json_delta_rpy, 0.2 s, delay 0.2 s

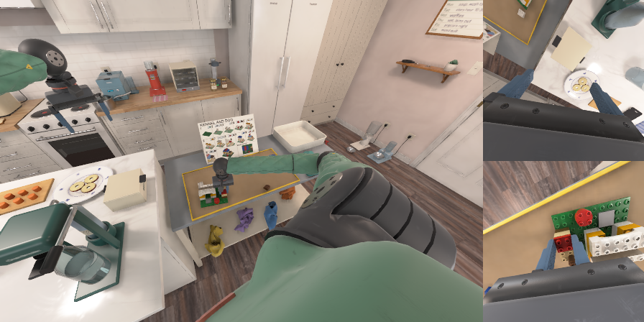R 597 -385 68, 1 1 -100, 52 85 2, 31. L 899 -36 534, 0 0 -100, 0 100 0, 110. Camera 123 -63 846, 52 -51 -69, -70 -71 0

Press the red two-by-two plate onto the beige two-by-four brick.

{"right": {"position": {"x": 1.2, "y": -0.4, "z": 2.1}, "grip": 0.00}, "left": {"position": {"x": 0.1, "y": 0.3, "z": 0.0}}}
